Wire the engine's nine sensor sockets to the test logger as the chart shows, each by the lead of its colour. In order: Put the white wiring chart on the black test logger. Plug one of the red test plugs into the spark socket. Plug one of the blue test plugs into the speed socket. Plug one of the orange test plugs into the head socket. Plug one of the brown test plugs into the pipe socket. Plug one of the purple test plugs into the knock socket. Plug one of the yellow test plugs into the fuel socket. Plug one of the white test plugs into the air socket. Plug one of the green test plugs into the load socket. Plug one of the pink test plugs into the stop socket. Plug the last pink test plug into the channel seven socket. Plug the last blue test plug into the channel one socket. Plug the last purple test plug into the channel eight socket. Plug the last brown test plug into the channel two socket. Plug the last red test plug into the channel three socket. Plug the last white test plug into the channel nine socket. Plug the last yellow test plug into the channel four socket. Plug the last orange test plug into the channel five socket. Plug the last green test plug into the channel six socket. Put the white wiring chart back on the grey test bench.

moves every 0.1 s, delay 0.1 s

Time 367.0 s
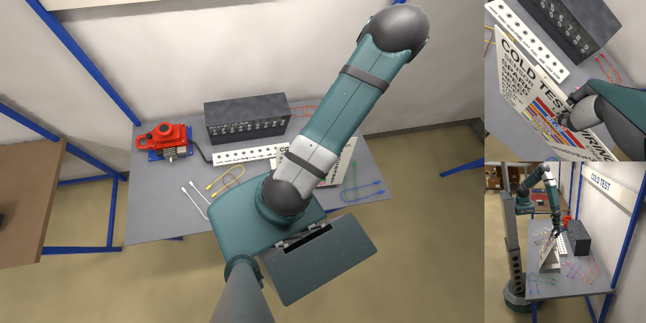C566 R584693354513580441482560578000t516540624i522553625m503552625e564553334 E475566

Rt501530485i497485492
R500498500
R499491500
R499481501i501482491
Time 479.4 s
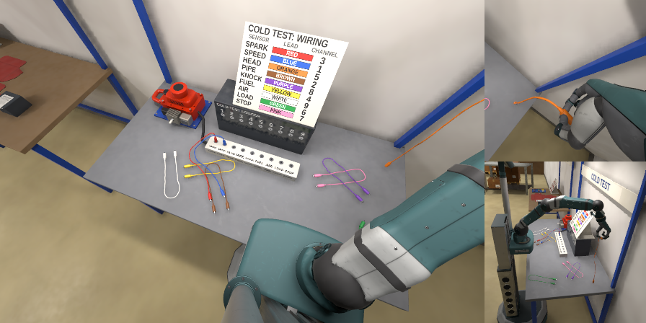C561 R679588348505594467546527585001t518535606i519557607m507545562e597549285 E521561

R481479492497498503500
R471488491497497503500t502514493i502486491
R462496490497497504500t502510495i501489494
R454499488496496505500t502507497i501491496
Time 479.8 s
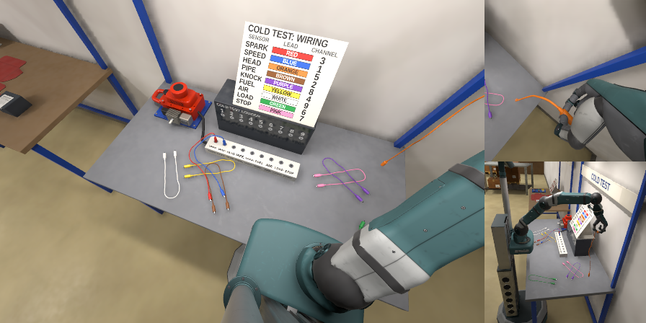C561 R669580344503593463541532585001t518535606i519557608m507545562e594545283 E521561

R448500487496495505500t502509496i502490495
R441500486495494505500t501511494i502488493
R433499484495493506500t501513493i502487492
R425499483494492506500t502515492i503486491
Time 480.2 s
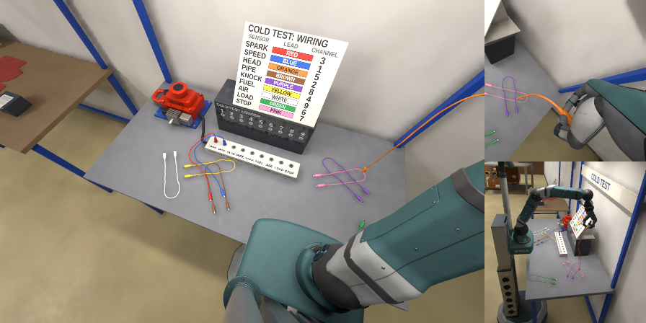C561 R646580337500591458532540586002t519535606i519557608m507545562e579534274 E521561

R421500482494490506500t502516491i502484489
R417501482493487506500i501484489
R416500484493485505500
R415500485494483504500
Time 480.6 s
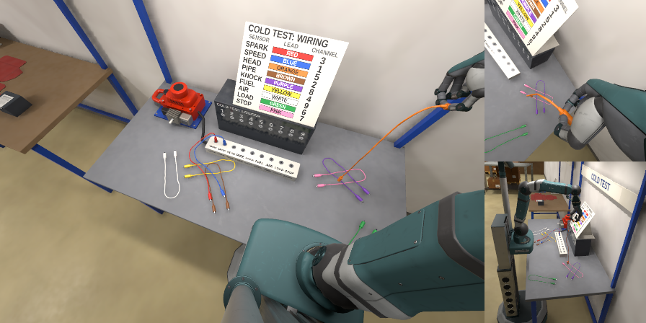C561 R613580329501587450513549586001t518535606i519557608m507545562e561527261 E521561

R414501486495480503500
R413501487496477502500
R412501488498474501500
R411502490500471500500
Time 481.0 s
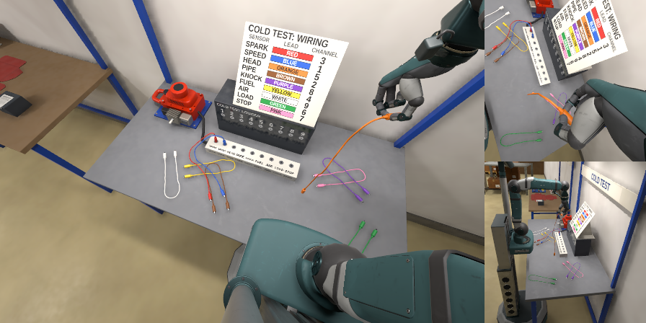C561 R578581322515584448485554583001t518535606i519557608m507545562e550526245 E521561

R412502491501469500500
R417502493502470500500
R423502494504472501500
R429501495505475501500
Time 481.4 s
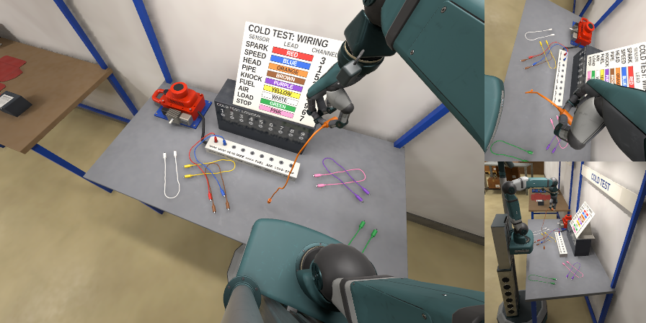C561 R544582319536585461450553569001t518535606i519557608m507545562e552527234 E521561

R434501495505478502500
R442502496504482502500
R449502497504486503500
R457501498505489503500
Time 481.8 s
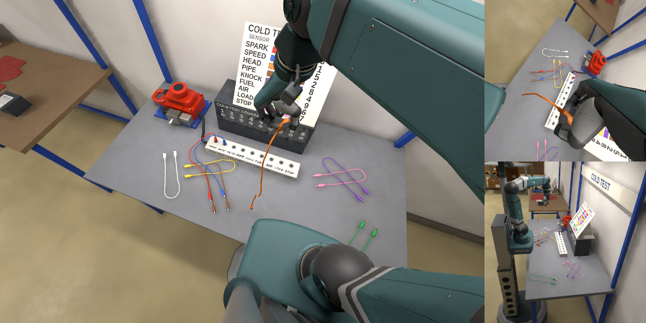C561 R523582319544587477432548554001t518535606i519557608m507545562e557527236 E521561

R465501499504491503500
R473500499503493502500
R480500499503496502500
R488500499502498502500t502514493i503486490
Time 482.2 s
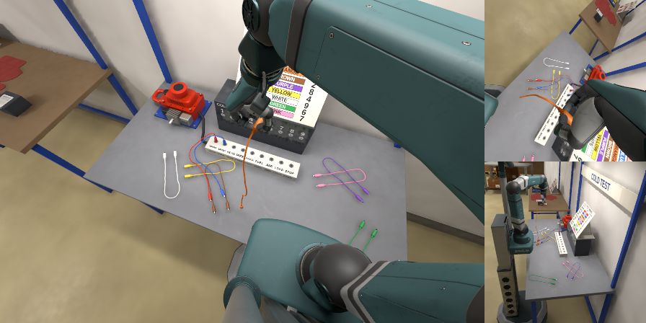C561 R508583319543589489422543546001t518535606i519557608m507545562e557526239 E521561

Rt502510496i502489493
Rt501506498i501492495
hold
hold
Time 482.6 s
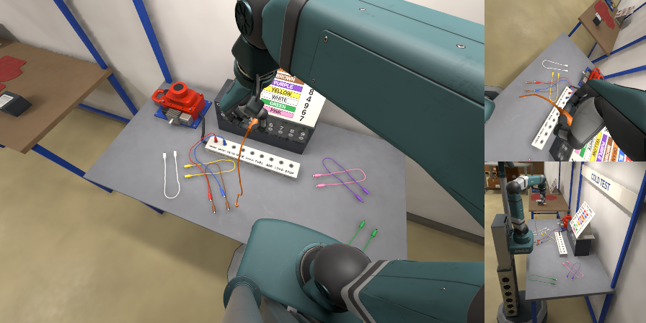C561 R506583319542590491422542546002t519534607i518557608m507545562e558526240 E521561

hold
hold
hold
hold
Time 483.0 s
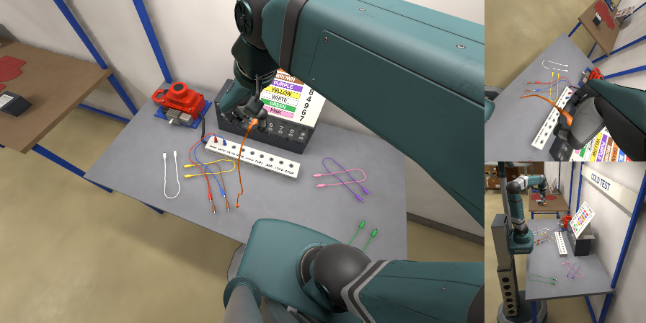C561 R506583319542590491422542546003t519534607i518557607m507545562e558526240 E521561

R500510500
R500520501
R497531505501502501500
R493539511502505503500
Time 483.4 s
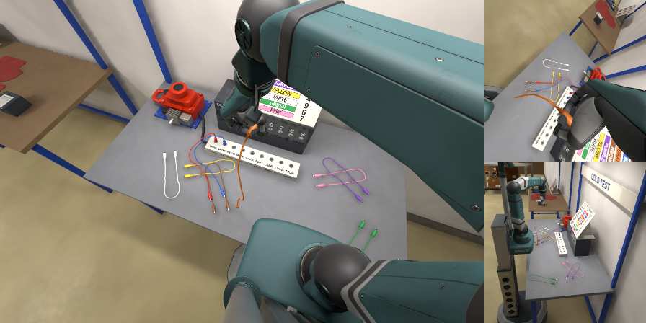C561 R506589319542590491422541546003t519534607i519557607m507545562e557526240 E521561

R487544522503510505500t501509496i502492495
R482544531504514507500t501511495i502490494
R481540533505516509500t501512494i503489493
R483535531506517511500t501514493i503487492
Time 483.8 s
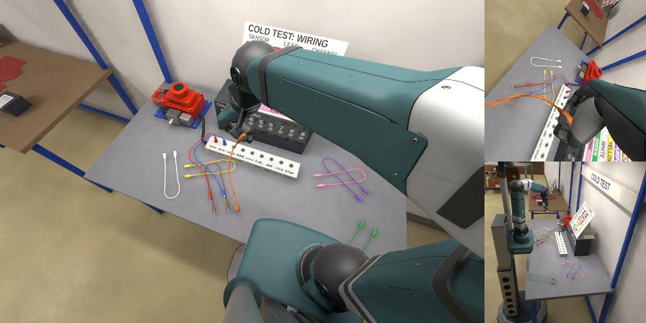C561 R500607329534593488428534560002t519534607i519557607m507545562e552525247 E521561

R485531529507519513500t501515492i501486490
R487531528507521514500t503516491i498485489
R488531527507521516500
R489530526507522517500i503485490
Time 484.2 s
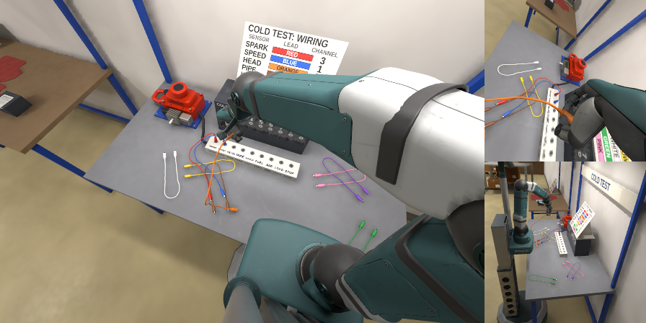C561 R492622342513599489444516581001t518535606i519557607m507545562e547526257 E521561

R491529524507522519500
R492530524506522520500
R493530523506521521500
R493529522505519521500
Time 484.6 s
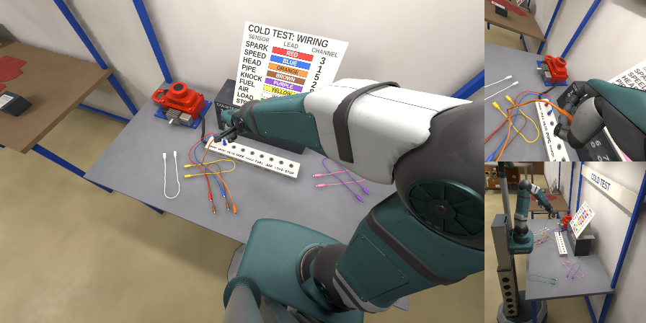C561 R487635352483599498471497596001t519535606i519557607m507545562e542528266 E521561

R494528521505519522500
R496528522505518523500
R497528522505517524500
R498527522504516524500
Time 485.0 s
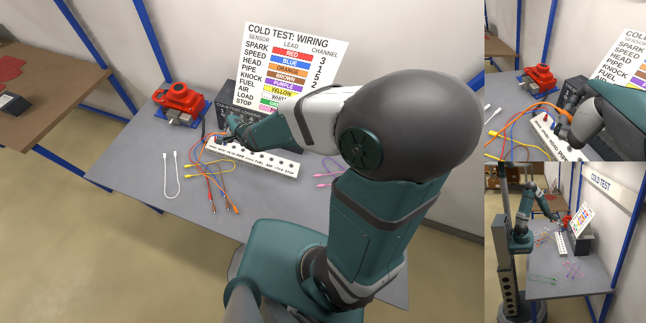C561 R483646362455588512500486599001t519535606i519557607m507545562e535533280 E521561

R500526521504515524500
R502525520504514524500
R504524520504513524500
R506523519504512524500
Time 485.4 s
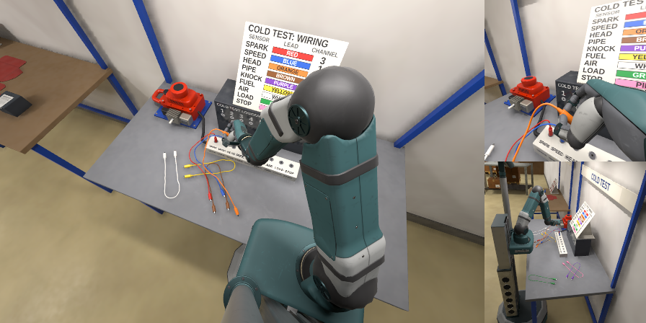C561 R482656371432567529526486595001t519535606i519556607m507545562e528544297 E521561

R509523520504511524500
R511524520504511524500
R510531518503509523500
R508539515503507519500
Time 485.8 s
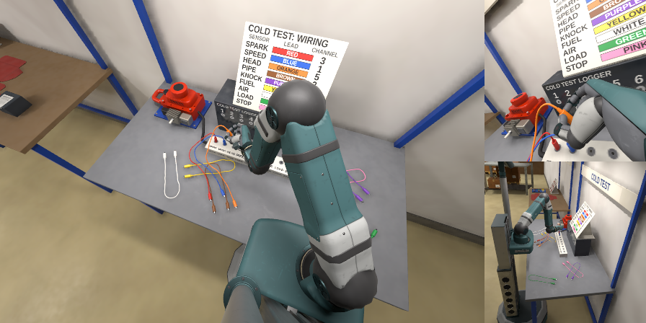C561 R485666380419538543545494589001t519535606i519556607m507545562e524561313 E521561

R506543509502504511500
R503542503
R502533500
R501523500t501514493i503486491
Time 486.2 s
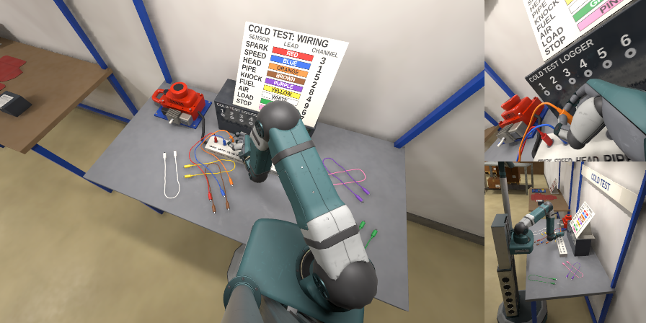C561 R486683383416526548549499587001t519535606i519556607m507545562e521583323 E521561

R501512500t501513494i503487491
R501504500t500509496i502490494
R501500500t500506498i501492496
hold
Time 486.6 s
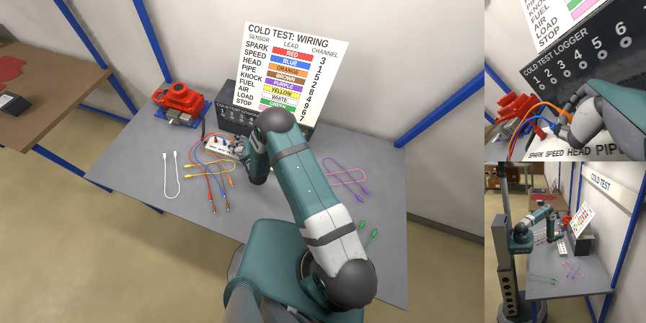C561 R486687383416526548549499587002t518534606i519557607m507545562e520589325 E521561

hold
hold
R500501500
R500503501
R500505501
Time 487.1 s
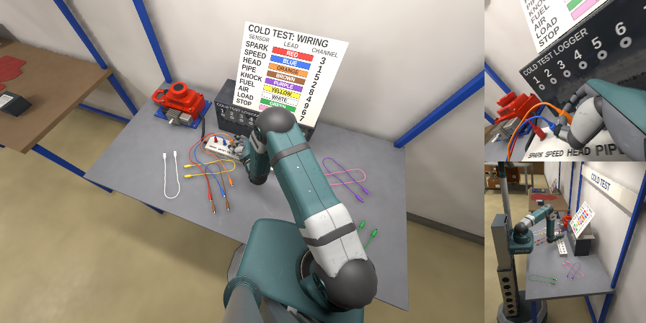C561 R486688383416526548549499587002t518534607i518557608m507545562e520589325 E521561

R500505501
R500505500
R500505500
R500505499
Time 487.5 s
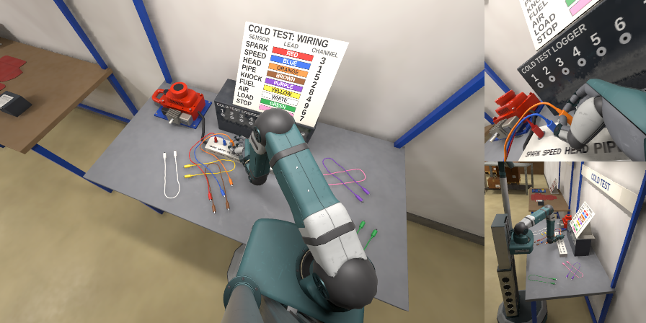C561 R486690384416526548549499587002t518534607i518557608m507545562e520592326 E521561

R502504498
R504501497
R505501496500501500500t501508496i502491494
R505502496t500510495i502490493
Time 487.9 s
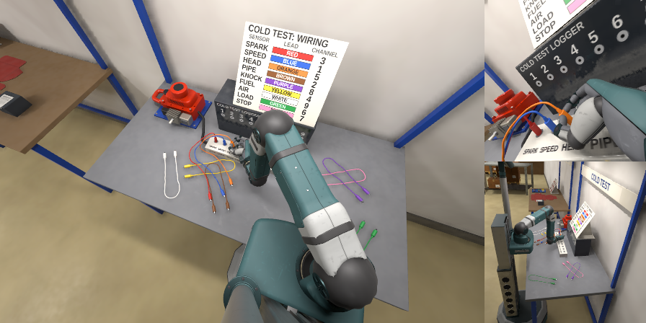C561 R487691383416526548549498587002t518534607i518557608m507545562e520593326 E521561

R505503496t501512494i503488492
R504503497t501513494i503487491
R502505498t501515492i503485489
R501506498t501517491i504484488
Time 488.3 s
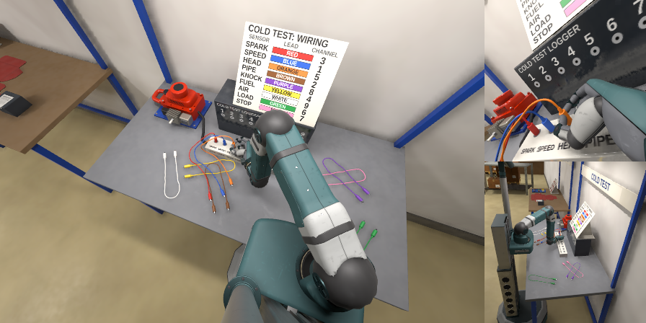C561 R489691382417526549550498587002t519534606i518557608m507545562e520593326 E521561

R501507498499500500500
R501507498
R501508498t500516492
R500507498
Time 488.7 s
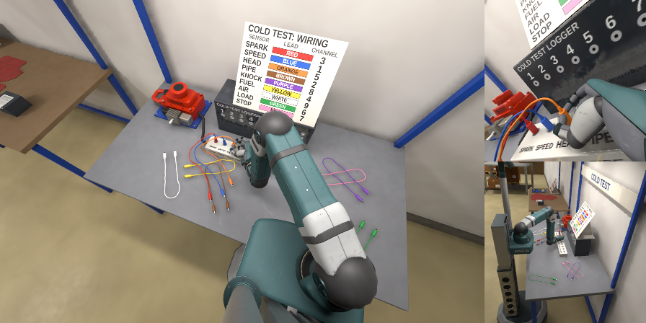C561 R488693382417526549550498587002t519535606i518557608m507545562e520595327 E521561

R500507498
R501507498
R501507498
Rt500516490i504484489
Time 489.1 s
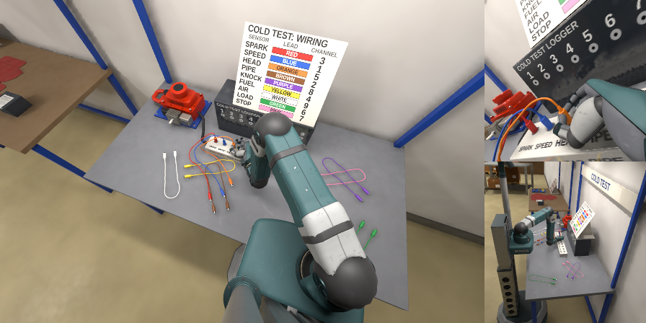C561 R488693382416525549550498587002t520535606i518557608m507545562e520596327 E521561

hold
Rt500513493i503487492
R501503498t499505498i501494498
R501500498t500499500i500501500
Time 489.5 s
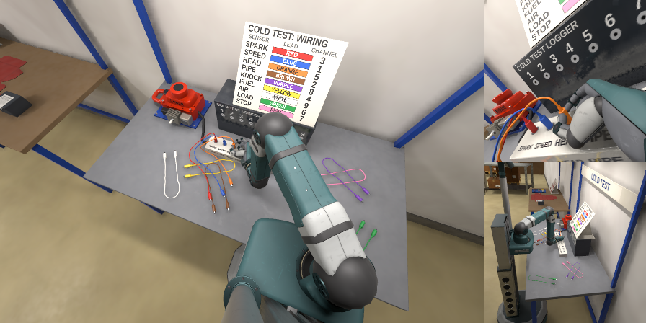C561 R488693382417525549550498587001t520535606i518557608m507545562e520596327 E521561

Rt500496502i500503500
R501500499t500494501i500504499
R505495496t498493501i499508499m500499505
R511488493500502500500t498496500i499507499m500498507
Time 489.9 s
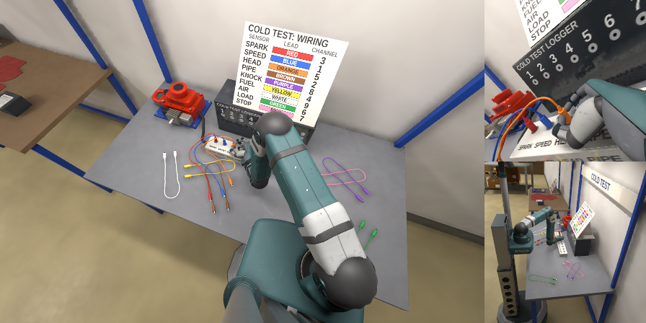C561 R489693382417526549550499587005t520533607i518560609m507545562e520595327 E521561

R516476492t498498499i499504500m500499508
R516467491500503501500m500499507
R512465488496502501500t499500499
R506469486491501501500m500500503
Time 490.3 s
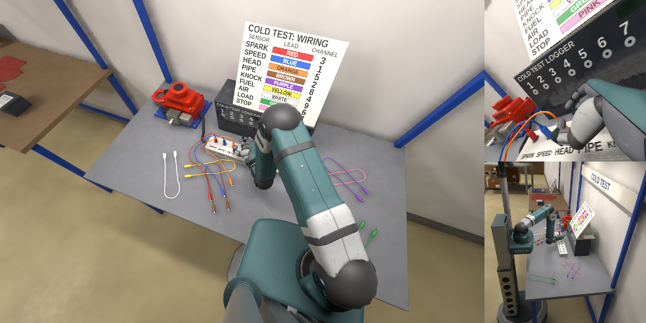C561 R494684378418526551553499585013t518527606i517567608m507544571e523585325 E521561

R500481482484501501500
R496493478477501501500
R494499476474501501500
R493500474473502500500
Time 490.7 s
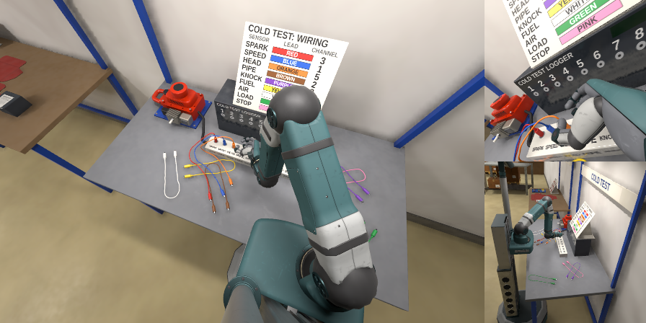C561 R496676371418536545554519582013t518528606i517567608m507543574e525567317 E521561

R494501474473503499500
R494501475473503498500
R494501475473504496500
R493500475473504495500
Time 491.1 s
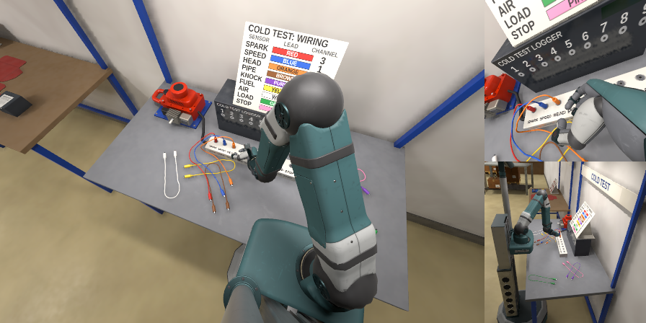C561 R493677359420551532557549566013t518528606i517567608m507544574e526552305 E521561

R492500475474505494500
R492500475474506493500
R493500475474506491500
R492500476475505490500
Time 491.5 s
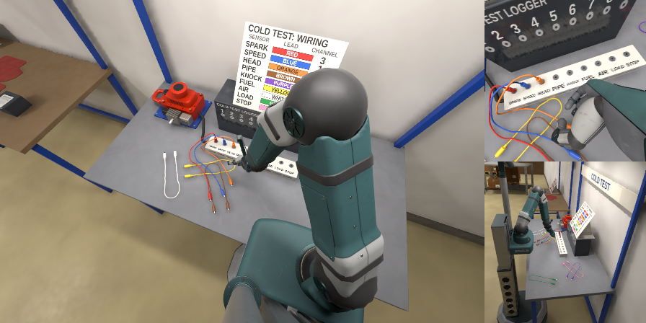C561 R491678347427566515566564538013t518528606i517567608m507544574e526544296 E521561

R492501476477506489500
R491502475477506487500
R491502475477506485500
R492501476479505484500
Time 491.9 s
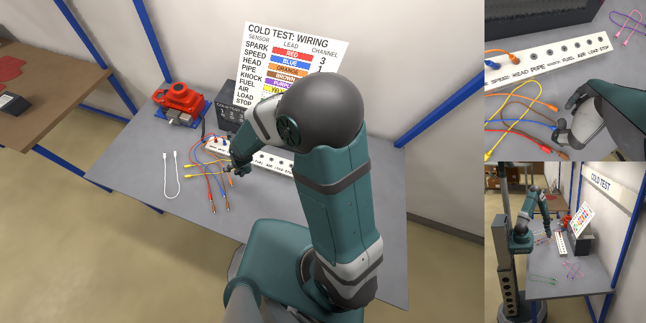C561 R488679336439579496579561509013t518528606i517567608m507544574e523544293 E521561

R492502476480505483500
R492502476481504482500
R492503476482503480500
R492503477484503479500
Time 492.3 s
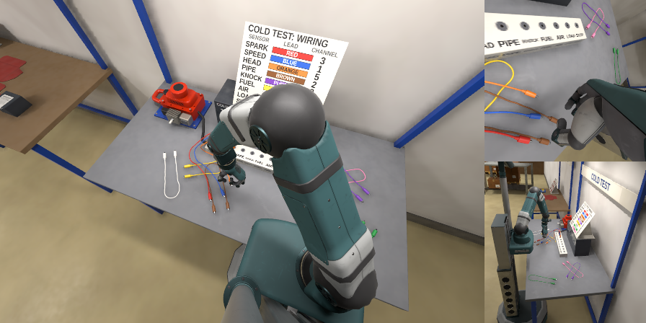C561 R486679324459588475591539487013t518528606i517567608m507544574e514550296 E521561

R492504478485502479500
R493505479487501479500
R496513485491501484500
R499523492495500491500
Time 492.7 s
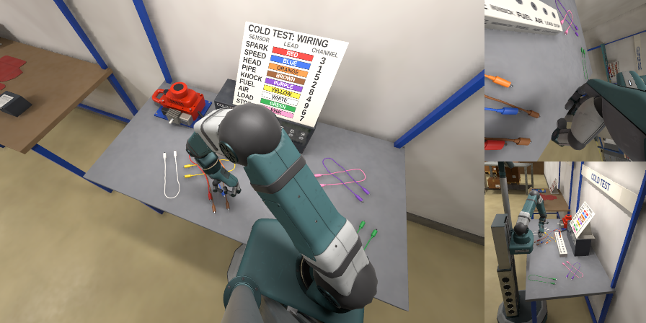C561 R484680314483589459597509479013t518528606i517567608m507544574e502562298 E521561

R501526498498500497500
R501522500
R501513500
hold
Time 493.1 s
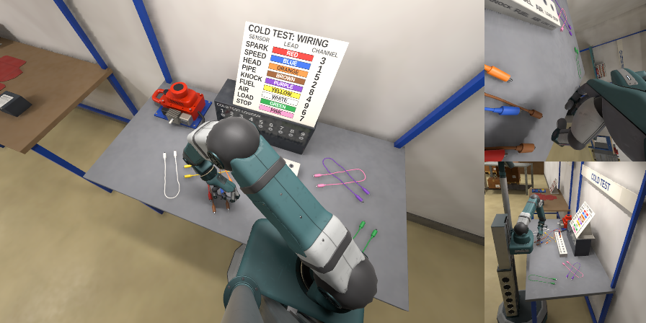C561 R483690310493588453597495478013t518528606i517567608m507544574e497572301 E521561

hold
hold
R494505499498497500500
R487510497496494501500
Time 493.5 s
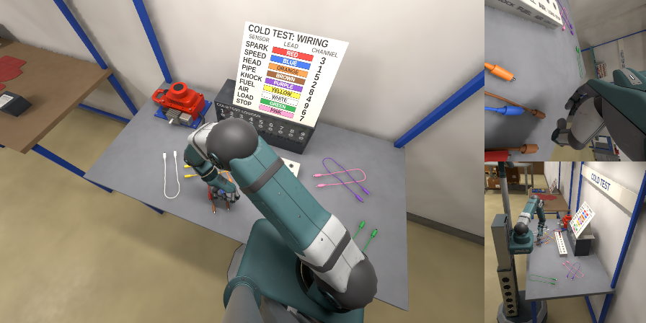C561 R483691311493588453597496478013t518528606i517567608m507544574e496573302 E521561

R483514496495492501500
R482515495495492501500
R482516495495492501500
R482517496495492501500
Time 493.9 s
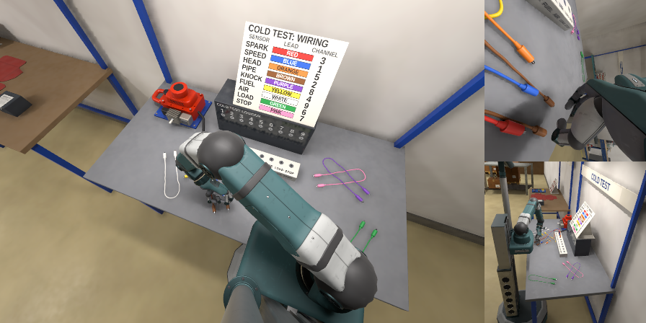C561 R477696309498585447599496488013t518528606i517567608m507544574e491581301 E521561

R484519497495493501500
R487520497496494501500
R493518498
R498515499499499500500
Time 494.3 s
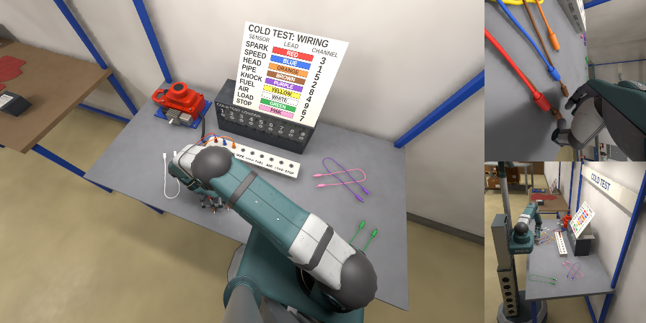C561 R469705306503580440600496500013t518528606i517567608m507544574e485593300 E521561

R500509500
hold
hold
Rt501500501
Rt501504501i501495500
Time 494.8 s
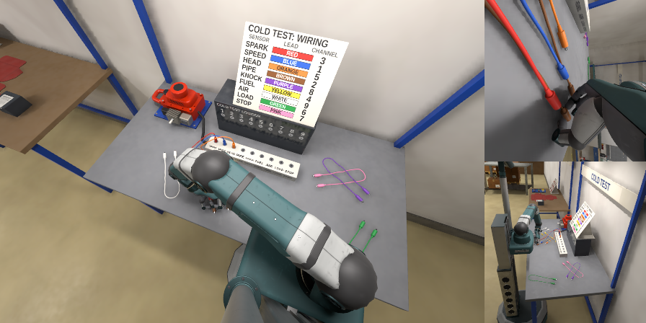C561 R469708306504580440600496500012t517528606i517567608m507544574e484597300 E521561

hold
Rt501504500i501495500
Ri501495500
R501501500i500495500
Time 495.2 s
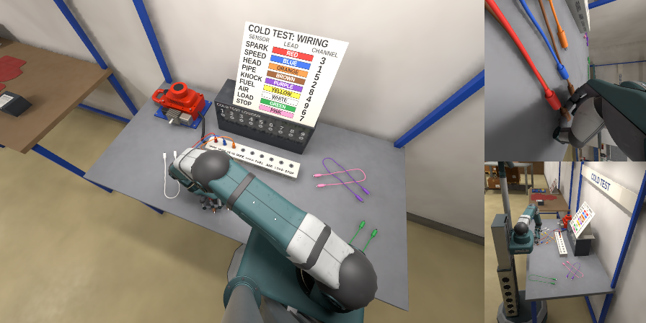C561 R469708306503580440600496500006t517531606i518562608m507544574e484597300 E521561

Rt500502500i500495500
Rt500500499i500498499
R500501500t501507497i501493496m500500498
Rt502513493i503487492m500500497
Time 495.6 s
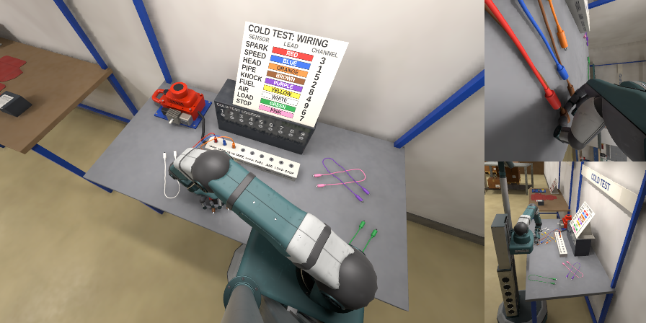C561 R469708306503580440600496500004t517532606i518559608m507544574e484597300 E521561

Rt502515493i503486491m500500497
Rt502515493i503484491m500500497
R500501500m500500497
R500499500m500500497
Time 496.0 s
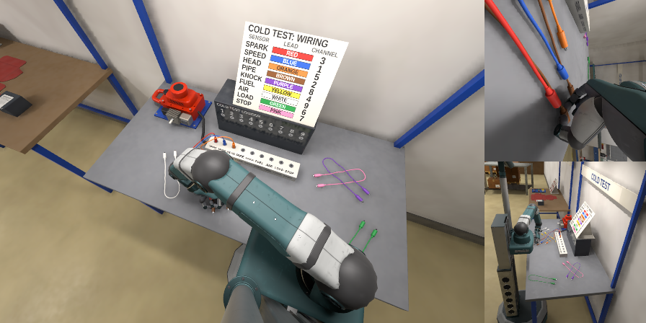C561 R469708306503580440600496500002t518534606i519559608m507544570e484597300 E521561

R501497500t502515492i504483490m500500497
R501494500t501514492i503485490m500500497
R500491500t500510495i502489493m500500497
R500488500t500506496i502492495m500500497
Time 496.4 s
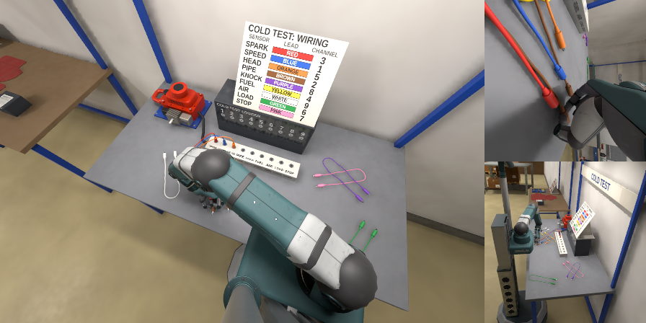C561 R469706306503580440600496500002t519534606i519558608m507544566e485596300 E521561

R500487500t500506497
R500487500m500501498
R500492500
R500497500
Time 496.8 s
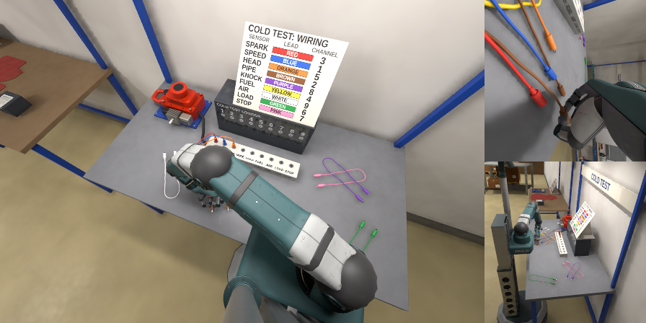C561 R469701306503580440600496500002t518534606i519558608m507544563e485591299 E521561

R500499500
hold
hold
R501485500500499501500
R501469500499498504500
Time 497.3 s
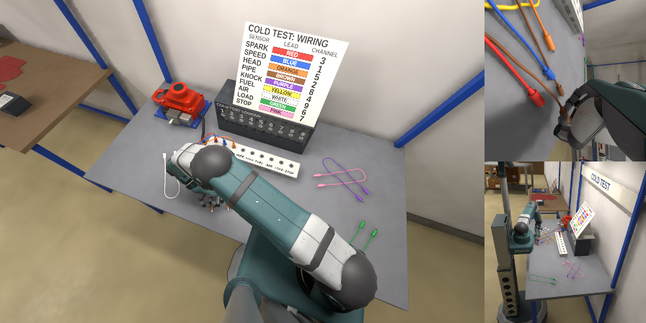C561 R469700306504580440600496500003t518534606i519558608m507545563e485591299 E521561

R505458501497493513500t500507497i501491495
R509452503495487523500t500509496i501490494
R512451505495482529500t500511494i502488492
R513452505497478531500t500512493i502487491
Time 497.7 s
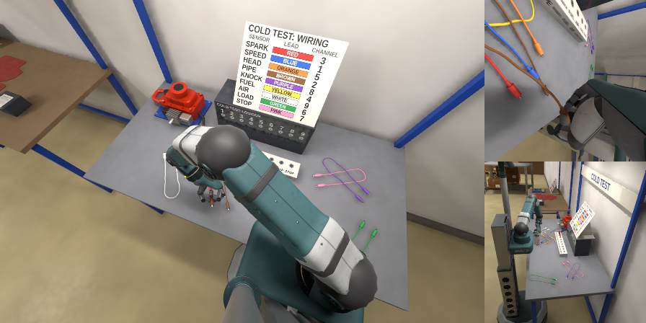C561 R471681307492576436597521513003t518534606i518558608m507545563e493571296 E521561

R512453504499475530500t501514492i502485490
R511454504501474527500t502514493i499484489
R511452505502472525500
R512450506504470523500
